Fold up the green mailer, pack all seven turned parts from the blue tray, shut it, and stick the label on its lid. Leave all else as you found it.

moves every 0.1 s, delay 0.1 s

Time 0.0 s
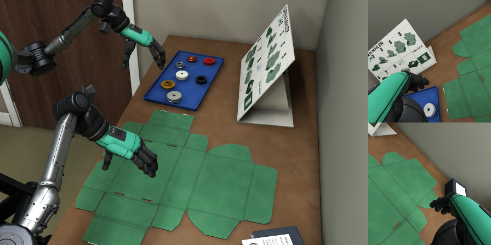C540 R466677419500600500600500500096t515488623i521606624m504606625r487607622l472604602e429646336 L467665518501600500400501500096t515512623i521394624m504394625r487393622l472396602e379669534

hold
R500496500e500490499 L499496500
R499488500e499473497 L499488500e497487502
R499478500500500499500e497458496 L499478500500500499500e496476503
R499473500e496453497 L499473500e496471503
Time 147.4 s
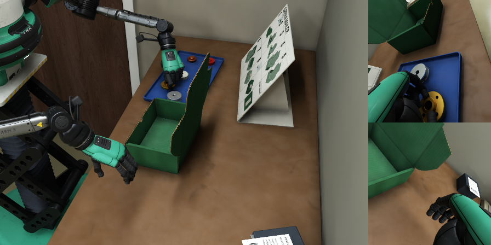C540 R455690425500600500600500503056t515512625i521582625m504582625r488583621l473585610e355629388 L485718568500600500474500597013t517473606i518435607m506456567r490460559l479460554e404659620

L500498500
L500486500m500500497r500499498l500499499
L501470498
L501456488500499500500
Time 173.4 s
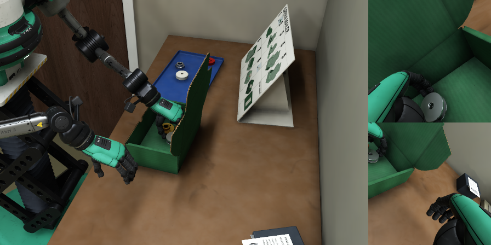C540 R455690425500600500600500503056t515512625i521582625m504582625r488583621l473585610e355629388 L492714489511599496405512529057t515488624i524416625m506415625r490460559l478460554e416677570

Lt499509500r500500503l501502503
L499501501t499509500i500501500r500500502l501501504
L499498501r500500502l500500502
L497484501r500500502l500500501
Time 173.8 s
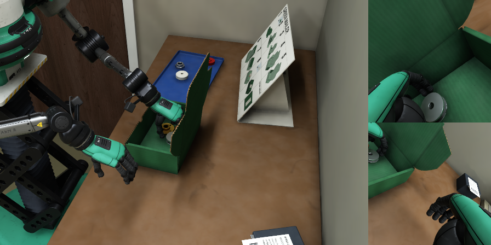C540 R455690425500600500600500503056t515512625i521582625m504582625r488583621l473585610e355630388 L491714489511599496405512529065t514496625i524416625m506416625r490460563l479461559e416677570

L496467501t500500499r500500502l500500501
L496456504t501494500r500500502
L495455508
L497460517t500495500
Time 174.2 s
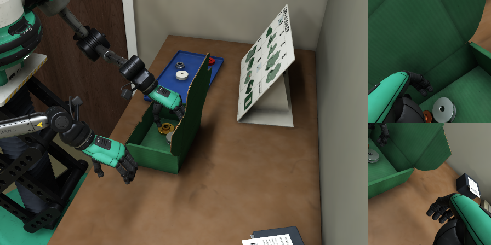C540 R455690425500600500600500503056t515512625i521582625m504582625r488583621l473585610e355629388 L490699491512599496405512529062t515493624i524416625m506416625r490460566l479461559e418675571

L499468529500499501500
L503479545500498502500e500495532
L504489557501499503500
L506496565501499503500
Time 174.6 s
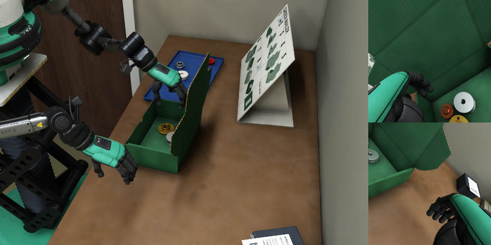C540 R455690425500600500600500503056t515512625i521582625m504582625r488583621l473585610e355629388 L490689507510599496404511527060t515491624i524416625m506416625r490460566l479461560e418674583

L506499569501499503500
L507501570501498503500
L508503570501498503500
L509505570501498503500
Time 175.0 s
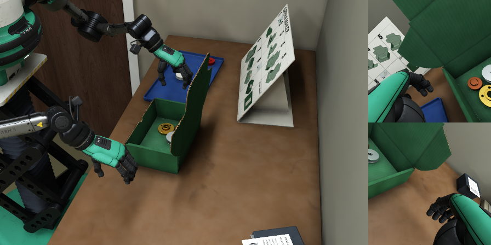C540 R455690425500600500600500503056t515512625i521582625m504582625r488583621l473585610e355629388 L493690536506600498403507525060t515491624i524416625m506416625r490460566l479461560e410670603

L509506570501498503500
L509508570501498503500
L509509570501498503500
L509509570
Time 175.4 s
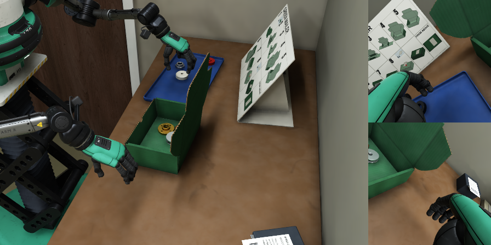C540 R455690425500600500600500503056t515512625i521582625m504582625r488583621l473585610e355629388 L496693565502600499403502523060t515491624i524416625m506416625r490460566l479461560e402662618

L509509568501499502500
L506507547501499502500
L503503520
hold
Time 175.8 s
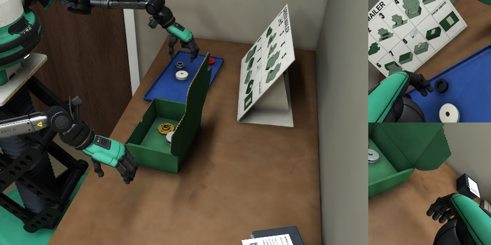C540 R455690426500600500600500503056t515512625i521582625m504582625r488583621l473585610e354629388 L499696584500600499402500522060t515491624i524416625m506416625r490460566l479461560e398656624

L500499499
L500501499t500502500i500498500m500498500
L500516499t500504500i500496500m500496500
L500536498m500497500
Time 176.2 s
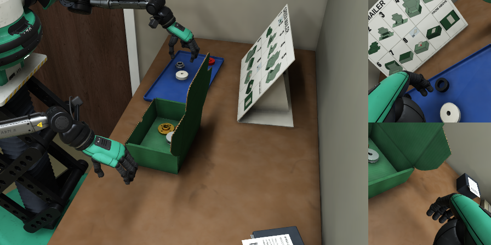C540 R455690425500600500600500503056t515512625i521582625m504582625r488583621l473585610e355629388 L499698584500600500402500522063t515492624i524414625m506414625r490460566l479461560e398657624

L500543498
L500537498
L500526499
L499518500
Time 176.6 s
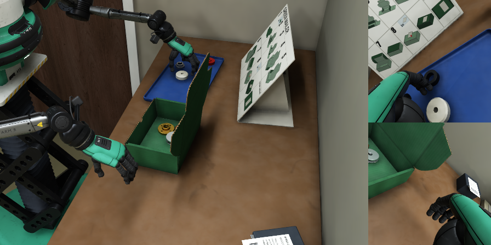C540 R455690425500600500600500503056t515512625i521582625m504582625r488583621l473585610e355629388 L499713583499600500402499522067t515494624i524412625m506412625r490460566l479461560e397662620

L500509501
L499504500
hold
hold
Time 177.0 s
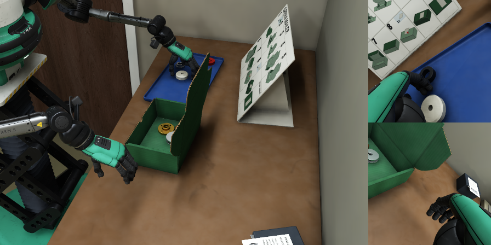C540 R455690425500600500600500503056t515512625i521582625m504582625r488583621l473585610e355629388 L499715583500600500402500522067t515494624i524412625m506412625r490460566l479461560e396662620

L500501500t500497500i500502500m500502500
Lt500494500i500505500m500505500
Li500505500
Lt500495500i500505500m500505500
Lt500496500i500505500m500505500
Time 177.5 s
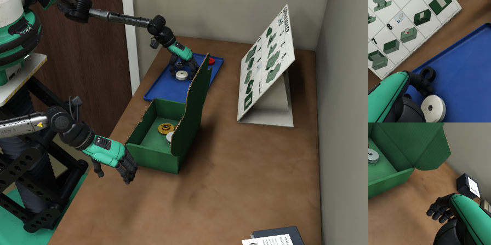C540 R455690425500600500600500503056t515512625i521582625m504582625r488583621l473585610e355629388 L499715583500600500402500522057t515488624i524417625m506416625r490460566l479461560e396663620

Lt500496500i500505500m500505500
Lt500496500i500505500m500505500
Lt500496500i500505500m500505500
Lt500496500i500505500m500504500
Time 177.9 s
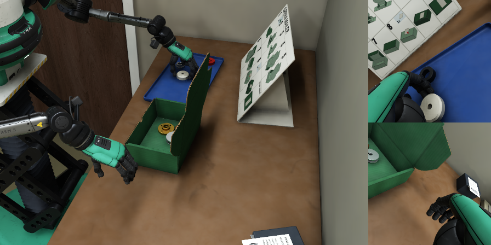C540 R455690425500600500600500503056t515512625i521582625m504582625r488583621l473585610e355629388 L499715583500600500402500522048t515484624i524421625m506422625r490460566l479461560e396663620

Lt500501500i500505500m500499500
Li500505500m500499500
Li500505500
Lt500497500i500501500m500501500
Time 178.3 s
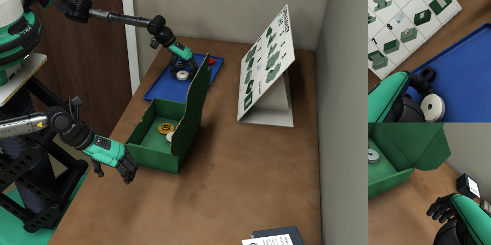C540 R455690425500600500600500503056t515512625i521582625m504582625r488583621l473585610e355629388 L499715583500600500402500522047t515486624i524425626m506422625r490460566l479461560e396663620

Lt501489499i499504499m500505499r500500498l500499498
Lt501483498i499507499m500508499r500500497l501500497
Lt501483497i499509498m500508498l501499497
Lt501483497i499511498m500509498r500500497l501499497
Lt501483497r500500497
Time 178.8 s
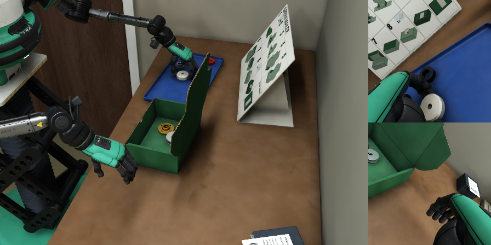C540 R455690425500600500600500503056t515512625i521582625m504582625r488583621l473585610e355629388 L499715583500600500402500522043t515482624i524425625m506424625r490460562l479460556e396663620

Lr500500497l500500498
L500500500r500500497l500500498
L500489500
L500473499r500499497l500499498
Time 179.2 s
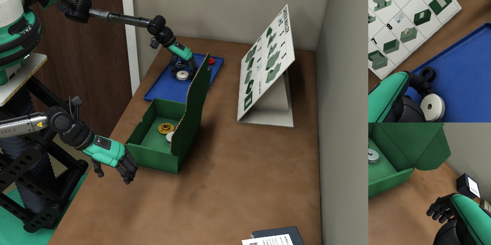C540 R455690425500600500600500503056t515512625i521582625m504582625r488583621l473585610e355629388 L499714583500600500402500522043t515483624i524426625m506424625r491460559l479460553e396662620

L499460490500504500500
L497457477500509500500
L495465459500515500500r499499499l500499499
L493475444500521500500
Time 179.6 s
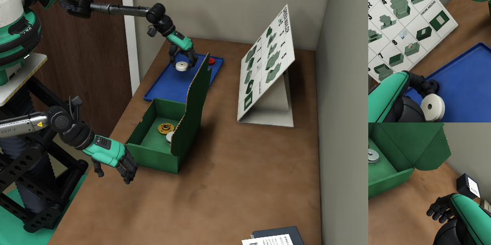C540 R455690425500600500600500503056t515512625i521582625m504582625r488583621l473585610e355629388 L498699574500600500406500533043t515483624i524426625m506424625r490459557l479459552e400659622

L492482435500524501500
L491484434499524501500r500498499
L489486434499524500500
L487488435499525500500
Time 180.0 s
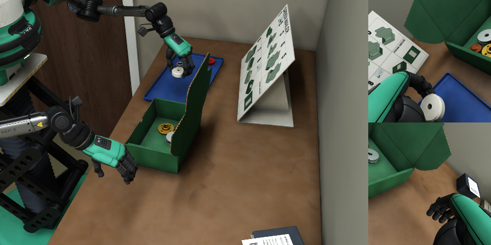C540 R455690425500600500600500503056t515512625i521582625m504582625r488583621l473585610e355629388 L494692548500600500422500562043t515483624i524426625m506424625r490457556l478458551e410661614

L486490434499525500500
L485493435499524500500
L482496434499524500500
L480498435499524500500
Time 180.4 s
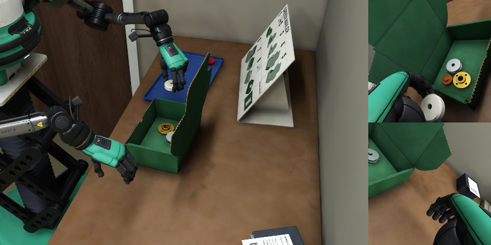C540 R455690425500600500600500503056t515512625i521582625m504582625r488583621l473585610e355629388 L488689521500600500448500586043t515483624i524426625m506424625r490457556l478458551e421664600

L480499437499523500500
L480502440500522500500
L483510449500519500500
L487518460499515500500
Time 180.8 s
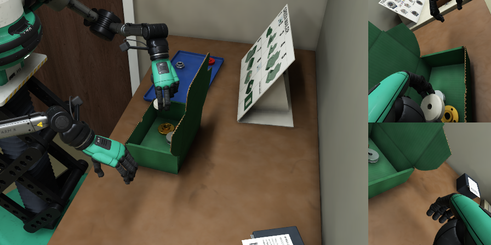C540 R455690425500600500600500503056t515512625i521582625m504582625r488583621l473585610e355629388 L480690496500600501477499597043t515483624i524426625m506424625r490457556l478458551e428665584

L492529476499509500500
L495538488499505500500
L498542497
L499540500
